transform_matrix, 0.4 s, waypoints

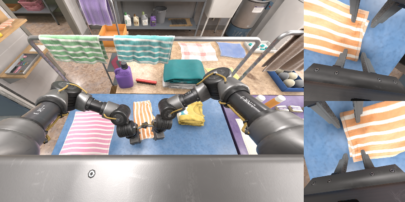R 327 -14 887, -1 21 -98, 98 20 3, 40. L 310 80 886, 7 -20 -98, -98 -22 -3, 41. Base. Head 0 58. Camera 119 0 1625, 53 0 -85, 0 -100 0
right matrix: -0.200 0.980 -0.015 0.327 0.958 0.199 0.207 -0.014 0.206 0.027 -0.978 0.887; gripper: 0.040
left matrix: 0.205 -0.976 0.073 0.310 -0.956 -0.216 -0.199 0.080 0.210 -0.029 -0.977 0.886; gripper: 0.041
base: 0.000 0.000 0.000
head: -0.001 1.013

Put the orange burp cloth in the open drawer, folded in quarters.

right matrix: -0.197 0.980 0.000 0.327 0.959 0.193 0.207 -0.012 0.203 0.041 -0.978 0.874
left matrix: 0.194 -0.977 0.084 0.310 -0.959 -0.207 -0.195 0.079 0.208 -0.043 -0.977 0.874
head: 0.000 1.013
